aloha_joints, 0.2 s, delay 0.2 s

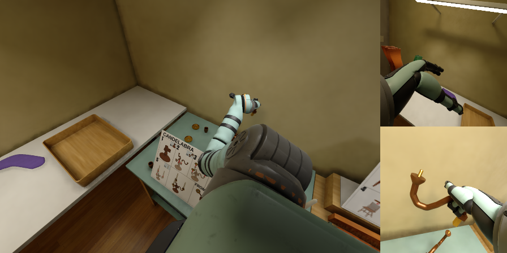R joints 24 15 86 99 -19 -72 66, 146 -762 314, 19 -43 -88, -61 -76 24, 0, tips 45 84 65, 19 39 47, 4 38 45. L joints -10 137 28 128 -144 46 -25, 466 220 703, 68 -58 -44, -69 -71 -14, 81, tips 13 10 103, 18 -89 104, 3 -89 105. Torso joints 442. Base. Head -54 45. Camera 40 -67 817, 41 -57 -71, -81 -59 0
[-0.170, 2.388, 0.491, 2.238, -2.516, 0.807, -0.434, 1.00, 0.013, 0.010, 0.103, 0.018, -0.089, 0.104, 0.003, -0.089, 0.105, 0.420, 0.256, 1.498, 1.728, -0.340, -1.251, 1.152, 0.00, 0.045, 0.084, 0.065, 0.019, 0.039, 0.047, 0.004, 0.038, 0.045, 0.442, 0.000, 0.000, 0.000, -0.941, 0.785]

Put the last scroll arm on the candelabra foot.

[-0.177, 2.391, 0.493, 2.233, -2.518, 0.804, -0.431, 1.00, 0.013, 0.010, 0.103, 0.018, -0.089, 0.104, 0.003, -0.089, 0.105, 0.630, 0.263, 1.706, 1.729, -0.462, -1.068, 0.887, 0.00, 0.045, 0.084, 0.065, 0.019, 0.041, 0.046, 0.004, 0.041, 0.044, 0.441, 0.000, 0.000, 0.000, -0.941, 0.785]
